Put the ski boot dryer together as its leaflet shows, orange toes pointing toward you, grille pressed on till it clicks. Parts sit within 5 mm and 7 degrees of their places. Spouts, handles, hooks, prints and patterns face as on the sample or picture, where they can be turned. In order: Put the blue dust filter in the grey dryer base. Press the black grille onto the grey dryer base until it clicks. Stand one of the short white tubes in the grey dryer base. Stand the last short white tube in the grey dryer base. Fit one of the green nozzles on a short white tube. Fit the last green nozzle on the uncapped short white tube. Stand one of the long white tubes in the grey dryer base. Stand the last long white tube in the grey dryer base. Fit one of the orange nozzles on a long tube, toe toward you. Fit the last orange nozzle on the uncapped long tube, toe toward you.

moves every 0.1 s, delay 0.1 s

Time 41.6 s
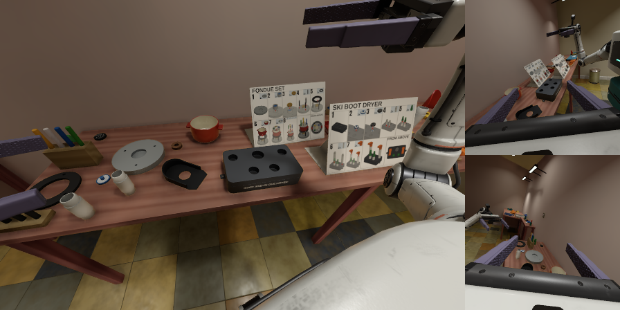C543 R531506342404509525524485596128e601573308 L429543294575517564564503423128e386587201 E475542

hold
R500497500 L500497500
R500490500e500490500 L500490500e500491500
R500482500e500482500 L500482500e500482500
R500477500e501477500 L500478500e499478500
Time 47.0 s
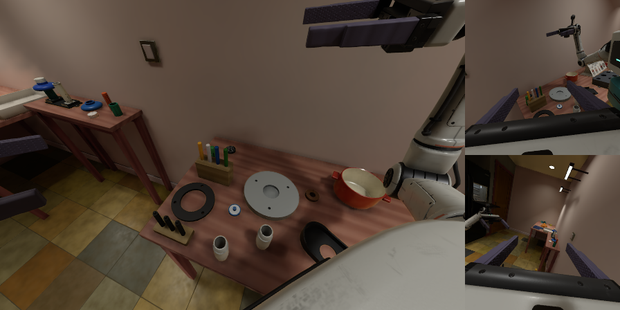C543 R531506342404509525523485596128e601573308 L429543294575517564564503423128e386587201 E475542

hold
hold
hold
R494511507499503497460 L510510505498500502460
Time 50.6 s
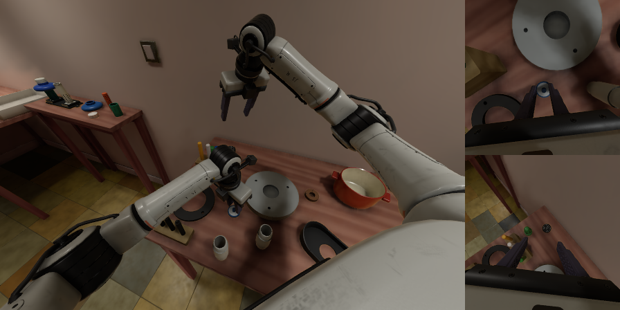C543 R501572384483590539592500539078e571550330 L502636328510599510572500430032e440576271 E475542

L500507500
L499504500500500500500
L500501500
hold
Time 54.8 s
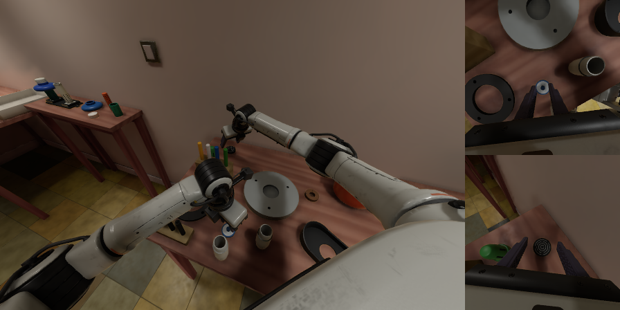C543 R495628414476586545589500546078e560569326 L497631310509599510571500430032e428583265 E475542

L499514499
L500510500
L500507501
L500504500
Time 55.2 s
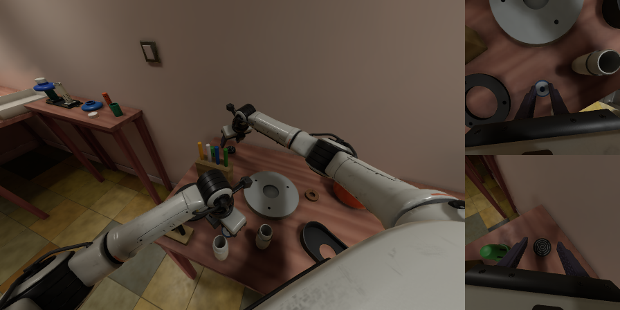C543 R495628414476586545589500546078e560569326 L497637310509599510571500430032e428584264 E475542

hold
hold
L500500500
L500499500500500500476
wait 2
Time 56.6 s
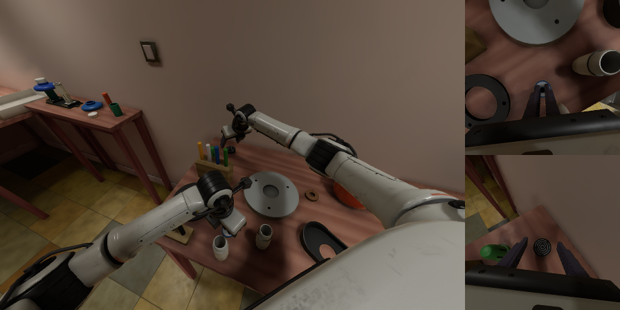C543 R495628415476586545589500546078e559569326 L497637310509599510571500430012e428584264 E475542

R501521501
R501517500
R500510500
hold
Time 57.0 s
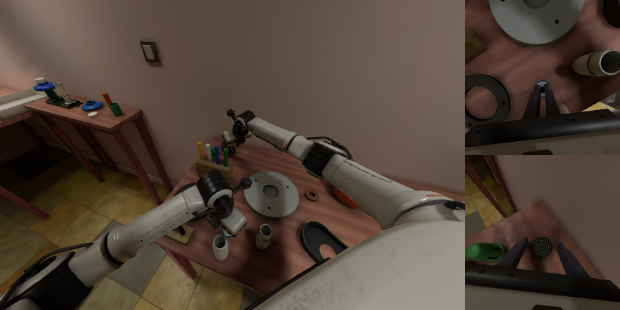C543 R496636415476586545588500547078e557572325 L497637310509599510571500430012e428584264 E475542

hold
hold
R500500500500500500462
hold
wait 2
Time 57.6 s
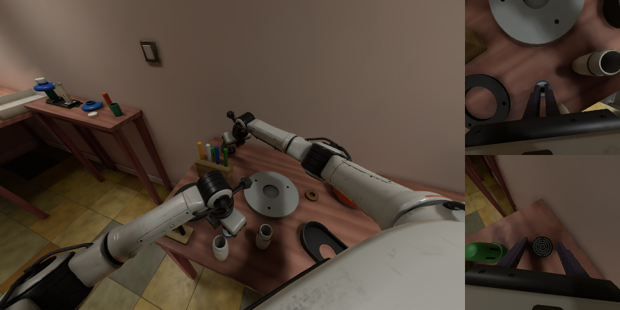C543 R495637415476586545588500547065e557572325 L497637310509599510571500430012e428584264 E475542

hold
hold
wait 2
R500493500 L500493500
R502485498 L499484501500499500500
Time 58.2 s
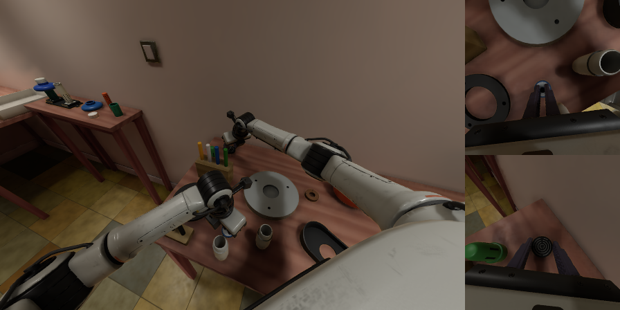C543 R495636415476586545588500547054e558571325 L497637310509599510571500430012e428584264 E475542

R510477486 L494472506501497499500
R518473473500499500500 L487462512502495498500
R524474464500498500500 L483458516503492498500e484477509
R526477460 L480458518503491498500e482473509
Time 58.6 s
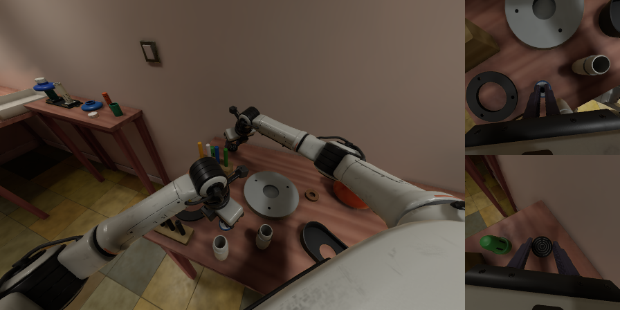C543 R501626407475585546588500548054e574571323 L493623313511599513575500434012e424577267 E475542

R526479459499498500500 L479459520504490497500e480468508
R526480459499498500500 L479459521504490497500e482471506
R527481458499498500500 L478459521504490497500e486475504
R528481458499498500500 L478460521504490498500e484470503
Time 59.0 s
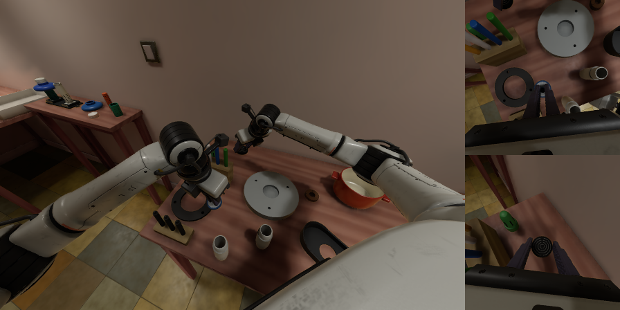C543 R512616389474585546587500550054e595567316 L484605322513597520584500446012e416564270 E475542

R528481458499498499500 L478461521504491498500e486469503
R527482458499498499500 L479464519503492498500
R527482458499498500500 L484472515502495499500
R528483458499498500500 L490481510502497500500
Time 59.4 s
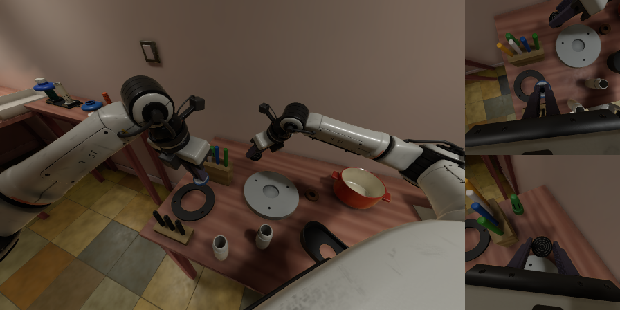C543 R525608371473585545585499552054e612557306 L474588331513596527591500458012e411553271 E475542

R527483458499498500500 L495491505
R525484461
R520487469499499500500 L499500500
R513491479
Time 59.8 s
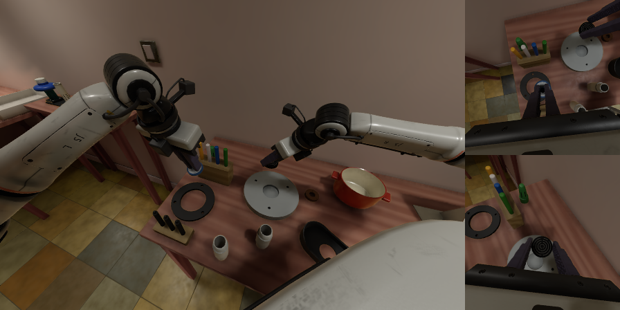C543 R536601354472585544584499554054e624541293 L472585333512595528591500459012e411552271 E475542

R506496490
R502499497
hold
hold
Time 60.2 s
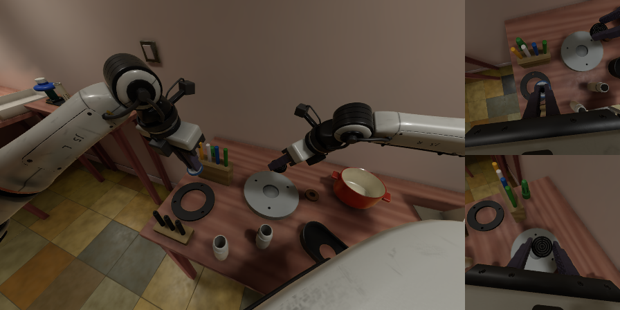C543 R538599350472586543584500554054e626537290 L472585332512595528591501459012e411552271 E475542

B499500501
B494500506
B486500516
B476499529
R499499499 B466499540
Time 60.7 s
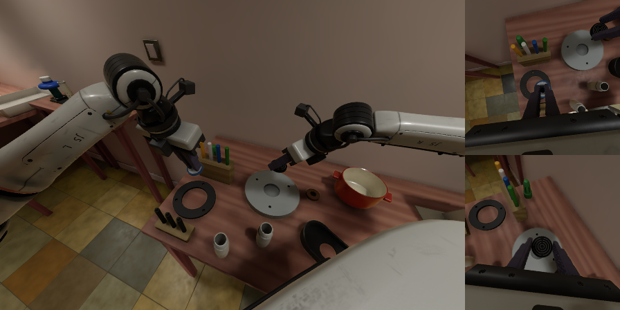C543 R539599350472586543584500554054e626537290 L472585332512595528591500459012e411552267 E475542

B457498550
L499499499 B449497558
B444497566
R500499499 B440496571
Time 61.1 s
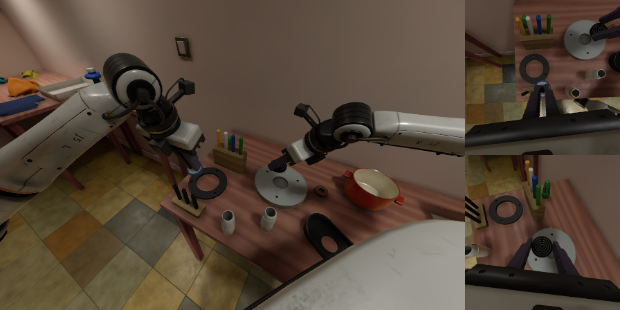C543 R538599350472586543584500554054e625538290 L472585332512595528591500459012e411552265 E475542

L500500499 B437496574
R500500500 L500500499500499500500 B435495576
B435495576
B437496574
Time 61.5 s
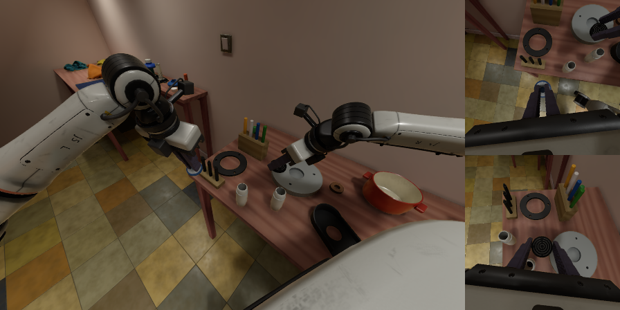C543 R538599350472586543584500554054e625538291 L472585332512595529592500460012e411552264 E475542

L501500501 B441496570
B446496564
B453497556
B460498547
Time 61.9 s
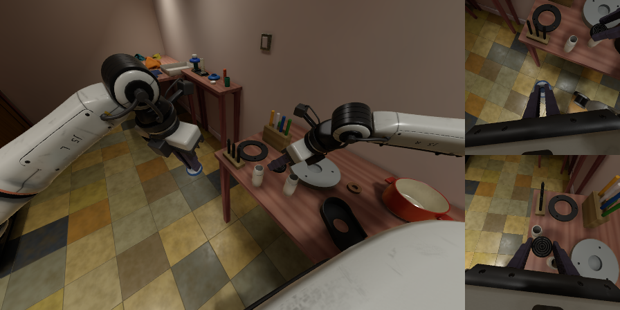C543 R538599350472586543584500554054e625538291 L472585332512595529592500460012e411552267 E475542

L500501501 B469499537
L501501501 B478500526
R501500501 B488500514
R502500501 L501501501499501500500 B497500503
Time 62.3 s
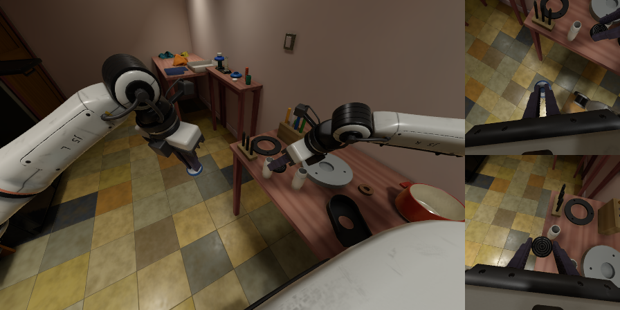C543 R538599350472586543584500554054e626538291 L472585333512595529592500460012e411552270 E475542

R501501501 B501500494
L500500501500500500500 B501500487
B500500480
B499500474
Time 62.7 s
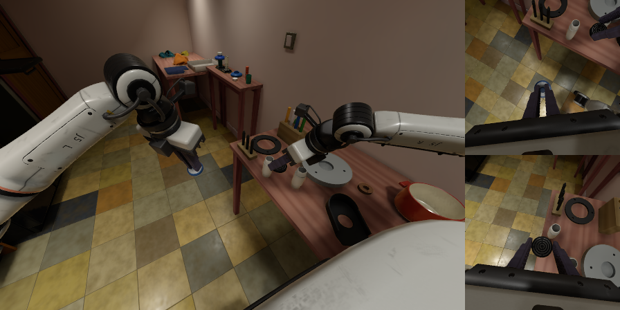C543 R539599350472586543584500554054e627537289 L473585332512595528591500459012e412552272 E475542

R501500500 B499500467
B499500461
R501500499 L501500500 B500500454
B500500449
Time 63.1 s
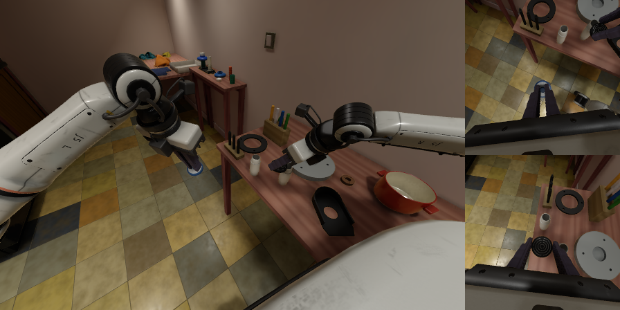C543 R539599350472586543584500554054e627537287 L473585332512595528591500460012e412552273 E475542

B500500444
B500500439
L501500500 B500500434
R501500500 B500500429
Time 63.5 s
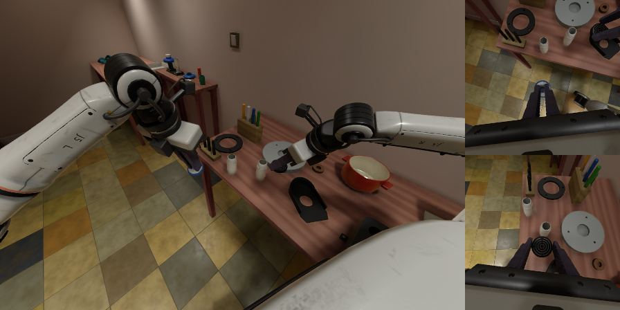C543 R539599350472586543584500554054e628537286 L473585332512595528591500460012e413552273 E475542

B500500426
B500500423
B500500421
B500500419
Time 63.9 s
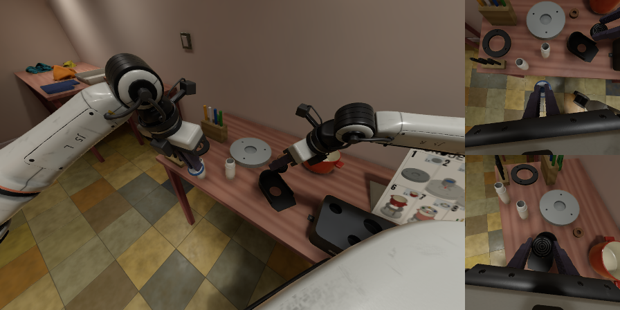C543 R539599350472586543584500554054e628537285 L473585332512595528591500460012e413552274 E475542

B500500418
B500500418
B500500417
B500500417
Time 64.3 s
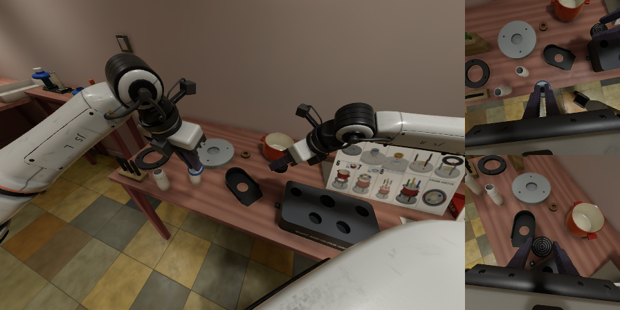C543 R539599350472586543584500554054e628536285 L473585332512595528591500460012e413552274 E475542

B500500419
B500500421
B500500423
B500500425
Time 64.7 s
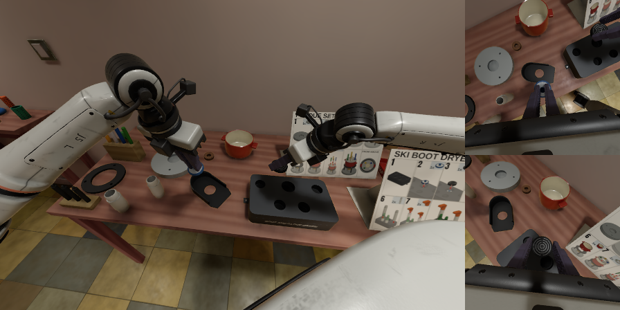C543 R539599350472586543584500554054e628536286 L473585332512595528591500460012e413552274 E475542

B500500429
B500500433
B500500437
B500500442
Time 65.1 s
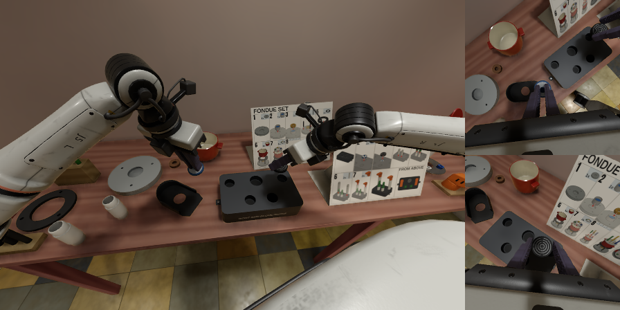C543 R539599350472586543584500554054e628536286 L473585332512595528591500460012e413552273 E475542

B500500448
R499500500 L499500500 B500500453
B500500459
B500500465
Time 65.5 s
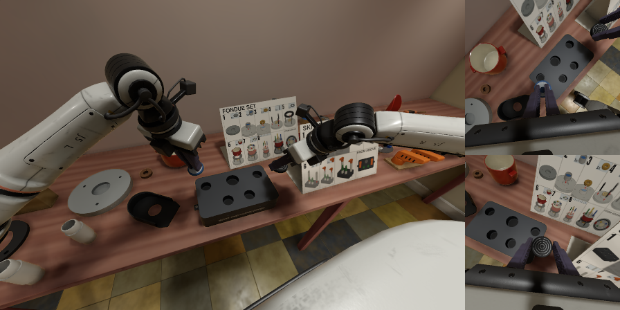C543 R539599350472586543584500554054e627537288 L473585333512595528591500460012e412552272 E475542

B500500472
B500500479
L499500500 B500500486
R499500501 B500500492
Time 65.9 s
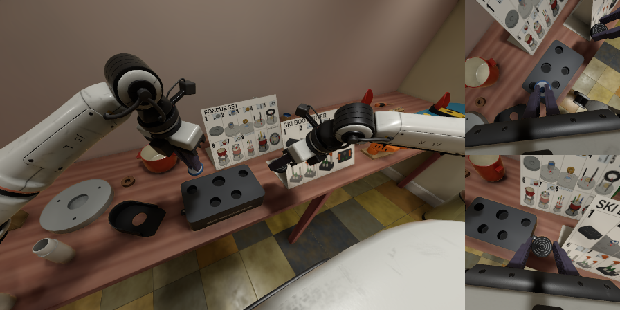C543 R539599350472586543584500554054e626537289 L473585333512595528591500460012e411552271 E475542

hold
hold
hold
hold
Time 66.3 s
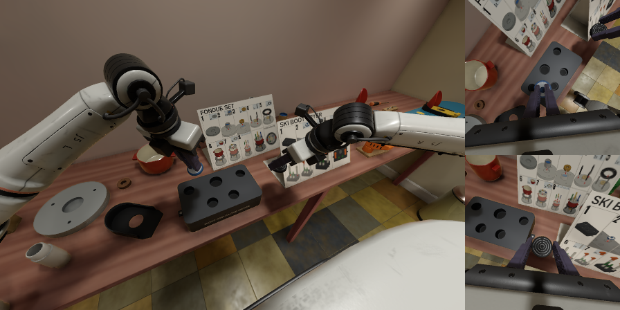C543 R539599350472586543584500554054e626537290 L473585333512595528591500460012e411552271 E475542

E502500
E518501
E547503
E581506
E605507
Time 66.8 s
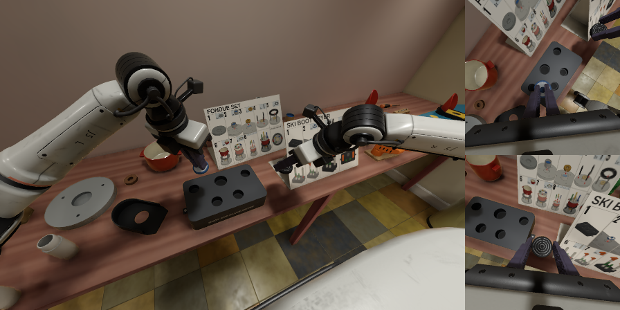C543 R551599345477586546589500545054e631537275 L484585335515595527586500449012e416552281 E482543

E613508
E602507
E573505
hold
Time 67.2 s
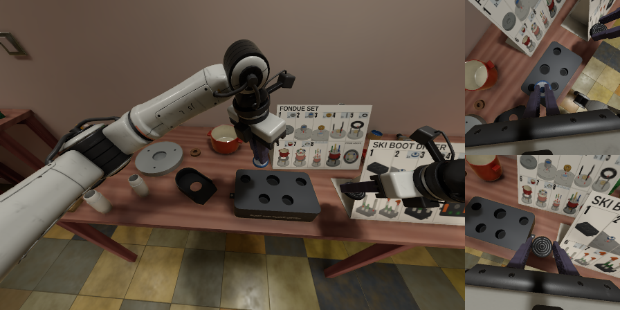C545 R596599311500586551600500500054e636537213 L531584332526595517555500416012e446552313 E508545

hold
hold
hold
hold
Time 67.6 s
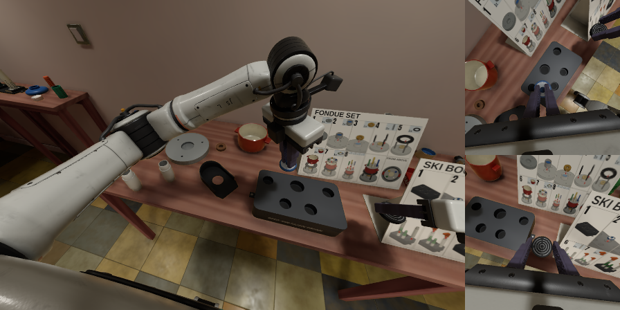C545 R603598301505586551600500491054e634537200 L540584329527595515547500412012e453551318 E514545

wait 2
L505508502500499501500
L512517504499497502500
L519527505498495503500
L523534507497494504500
